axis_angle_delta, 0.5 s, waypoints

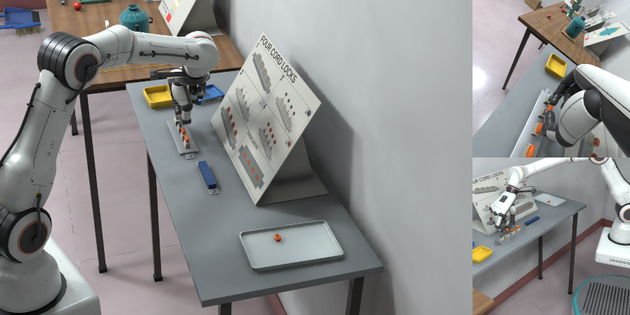R 643 298 49, 0 0 -100, 33 95 0, 3, tips 24 48 155, 25 84 157, 9 62 97, -14 58 87, -31 57 78. Base. Camera -268 -1226 1077, 49 68 -55, 82 -58 1

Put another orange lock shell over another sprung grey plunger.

position: 0.1 0.0 -0.5; rotation: -0.04 0.87 -0.49 8.9; gripper: 0.0; thumb: 0.0 0.3 -0.1; index: 0.1 -0.2 -0.1; middle: 0.0 0.0 0.0; ring: 0.0 0.0 -0.1; little: 0.1 -0.1 0.1
